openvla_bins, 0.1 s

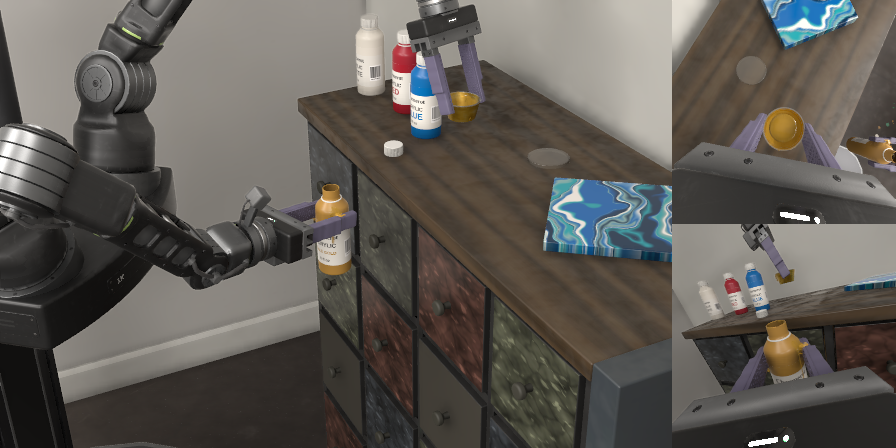R -2 -16 1650, 72 -25 65, 69 33 -64, 50. L 202 -197 1717, 26 94 20, -79 33 -52, 57. Camera 772, -4 -87 -49

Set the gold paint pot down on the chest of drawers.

128 128 128 128 128 128 111 138 122 140 128 124 127 128
